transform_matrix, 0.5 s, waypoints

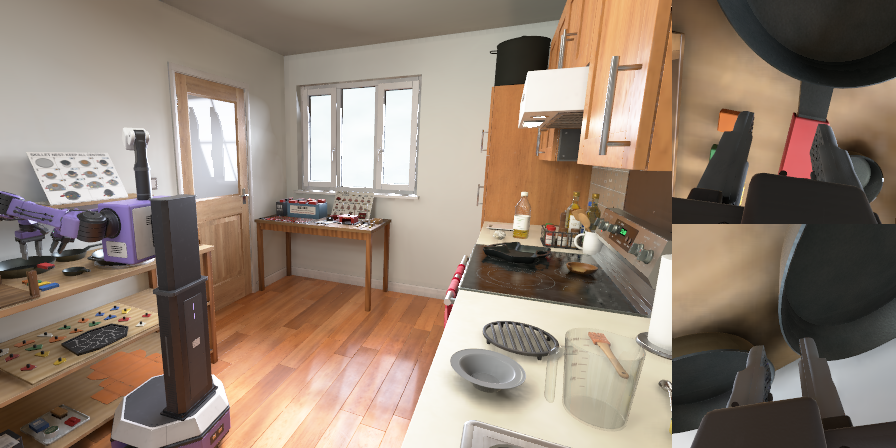R 724 -36 80, 52 16 -84, 20 93 31, 25. L 600 148 116, 14 -4 -99, -7 -100 3, 46. Base. Camera -1259 1229 574, 32 -93 -19, -95 -32 0
right matrix: -0.827 0.204 0.524 0.724 0.333 0.929 0.164 -0.036 -0.453 0.310 -0.836 0.080; gripper: 0.025
left matrix: 0.988 -0.070 0.140 0.600 -0.065 -0.997 -0.044 0.148 0.142 0.034 -0.989 0.116; gripper: 0.046
base: 0.000 0.000 0.000

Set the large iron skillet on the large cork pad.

left matrix: 0.864 -0.003 0.504 0.706 0.072 -0.989 -0.129 0.223 0.499 0.148 -0.854 0.133
